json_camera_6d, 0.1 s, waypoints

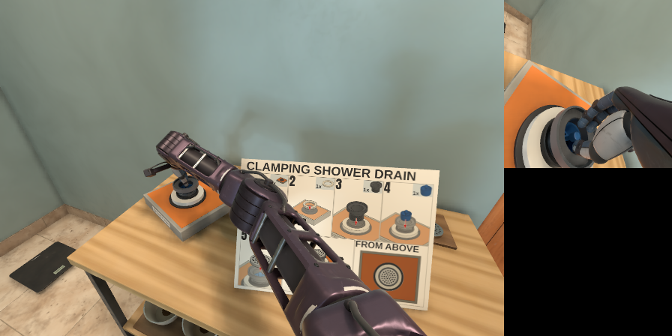R -212 39 730, 14 76 63, -43 -53 73, 17, tips 12 24 105, 20 52 105, 4 55 105, -8 36 47, -18 35 43. Base. Head -41 31. Camera 524, 0 -85 -52
{"arm": {"position": [-0.212, 0.039, 0.730], "rotation": [-0.892, 0.376, -0.250, -0.428, -0.528, 0.733], "gripper": 0.017, "thumb": [0.012, 0.024, 0.105], "index": [0.020, 0.052, 0.105], "middle": [0.004, 0.055, 0.105], "ring": [-0.008, 0.036, 0.047], "little": [-0.018, 0.035, 0.043]}, "base": [0.000, 0.000, 0.000], "head": [-0.720, 0.549]}

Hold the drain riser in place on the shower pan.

{"arm": {"position": [-0.212, 0.018, 0.716], "rotation": [-0.892, 0.376, -0.251, -0.429, -0.528, 0.733], "gripper": 0.014, "thumb": [0.013, 0.026, 0.105], "index": [0.020, 0.053, 0.105], "middle": [0.004, 0.051, 0.105], "ring": [-0.008, 0.036, 0.050], "little": [-0.018, 0.034, 0.046]}, "base": [0.000, 0.000, -0.001], "head": [-0.731, 0.548]}
